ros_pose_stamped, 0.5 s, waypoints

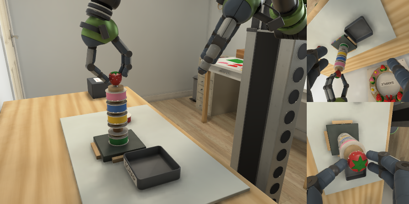R 634 130 233, -28 -2 -96, -96 -5 28, 33, tips 0 -27 145, 12 22 146, -12 24 146. L 501 353 297, 33 -29 -90, 66 75 0, 103, tips 0 61 146, 12 -59 147, -12 -59 147. Base. Camera 808 758 388, -39 -85 -34, -91 42 0
right_pose: {position: {x: 0.6335, y: 0.1298, z: 0.2325}, orientation: {x: 0.718, y: -0.681, z: -0.097, w: 0.103}}
right_gripper: {position: 0.0328}
right_thumb: {thumb_x: 0.0000, thumb_y: -0.0267, thumb_z: 0.1448}
right_index: {index_x: 0.0115, index_y: 0.0225, index_z: 0.1460}
right_middle: {middle_x: -0.0115, middle_y: 0.0238, middle_z: 0.1459}
left_pose: {position: {x: 0.5014, y: 0.3531, z: 0.2974}, orientation: {x: 0.346, y: 0.911, z: -0.079, w: 0.209}}
left_gripper: {position: 0.1030}
left_thumb: {thumb_x: 0.0000, thumb_y: 0.0607, thumb_z: 0.1457}
left_index: {index_x: 0.0115, index_y: -0.0594, index_z: 0.1465}
left_middle: {middle_x: -0.0115, middle_y: -0.0594, middle_z: 0.1465}
base: {forward: 0.0000, left: 0.0000, turn_left: 0.000}

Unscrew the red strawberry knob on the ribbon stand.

right_pose: {position: {x: 0.6331, y: 0.1277, z: 0.2319}, orientation: {x: 0.187, y: -0.972, z: -0.136, w: 0.029}}
right_gripper: {position: 0.0435}
right_thumb: {thumb_x: 0.0000, thumb_y: -0.0309, thumb_z: 0.1449}
right_index: {index_x: 0.0115, index_y: 0.0293, index_z: 0.1460}
right_middle: {middle_x: -0.0115, middle_y: 0.0302, middle_z: 0.1470}
left_pose: {position: {x: 0.5020, y: 0.3532, z: 0.2972}, orientation: {x: 0.346, y: 0.911, z: -0.079, w: 0.209}}
left_gripper: {position: 0.1038}
left_thumb: {thumb_x: 0.0000, thumb_y: 0.0612, thumb_z: 0.1455}
left_index: {index_x: 0.0115, index_y: -0.0597, index_z: 0.1464}
left_middle: {middle_x: -0.0115, middle_y: -0.0597, middle_z: 0.1464}
base: {forward: 0.0001, left: -0.0001, turn_left: 0.000}
